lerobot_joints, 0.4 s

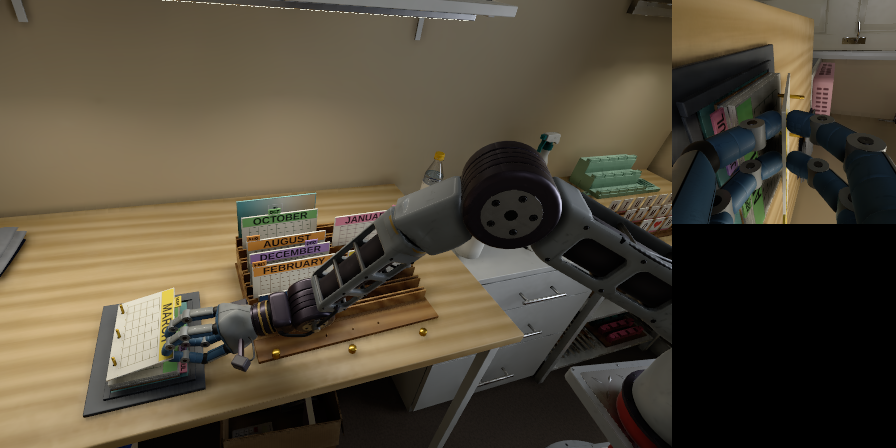R joints 24 62 85 144 45 -162, 1110 -242 865, 96 4 -29, 28 4 96, 1, tips 19 -8 146, 18 9 146, -18 8 146, -18 -9 146. Torso joints 387. Base. Camera 950 209 1458, -19 -79 -58, -98 16 10
{"j1.pos": 23.5, "j2.pos": 62.0, "j3.pos": 85.0, "j4.pos": 143.7, "j5.pos": 44.8, "j6.pos": -162.2, "grip.pos": 1, "thumb_x.pos": 18.6, "thumb_y.pos": -7.8, "thumb_z.pos": 145.6, "index_x.pos": 18.4, "index_y.pos": 8.9, "index_z.pos": 145.8, "middle_x.pos": -18.4, "middle_y.pos": 8.3, "middle_z.pos": 146.1, "ring_x.pos": -18.4, "ring_y.pos": -8.6, "ring_z.pos": 146.5, "t1.pos": 387.1, "forward.pos": 0.0, "left.pos": 0.0, "turn_left.pos": 0.0}

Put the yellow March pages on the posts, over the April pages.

{"j1.pos": 23.4, "j2.pos": 62.1, "j3.pos": 84.8, "j4.pos": 143.8, "j5.pos": 44.7, "j6.pos": -162.2, "grip.pos": 6, "thumb_x.pos": 18.6, "thumb_y.pos": -11.9, "thumb_z.pos": 144.5, "index_x.pos": 18.4, "index_y.pos": 12.1, "index_z.pos": 144.6, "middle_x.pos": -18.4, "middle_y.pos": 12.4, "middle_z.pos": 144.9, "ring_x.pos": -18.4, "ring_y.pos": -10.8, "ring_z.pos": 145.3, "t1.pos": 387.1, "forward.pos": 0.0, "left.pos": 0.0, "turn_left.pos": 0.0}
